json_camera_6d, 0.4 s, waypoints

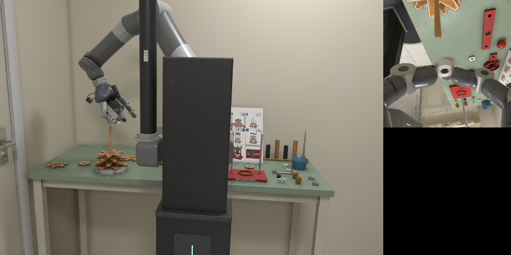R -330 -28 1447, 39 91 14, 32 -27 91, 15, tips 0 -23 158, 30 95 177, 0 15 160, -30 94 176. Base. Camera 491, 2 -98 -19
{"arm": {"position": [-0.330, -0.028, 1.447], "rotation": [-0.864, 0.313, 0.395, 0.317, -0.274, 0.908], "gripper": 0.015, "thumb": [0.000, -0.023, 0.158], "index": [0.030, 0.095, 0.177], "middle": [0.000, 0.015, 0.160], "ring": [-0.030, 0.094, 0.176]}, "base": [0.000, 0.000, 0.000]}

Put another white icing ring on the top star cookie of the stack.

{"arm": {"position": [-0.361, -0.032, 1.450], "rotation": [-0.863, 0.315, 0.395, 0.315, -0.274, 0.908], "gripper": 0.000, "thumb": [0.000, -0.019, 0.157], "index": [0.030, 0.095, 0.177], "middle": [0.000, 0.008, 0.157], "ring": [-0.030, 0.094, 0.176]}, "base": [0.000, 0.000, 0.000]}
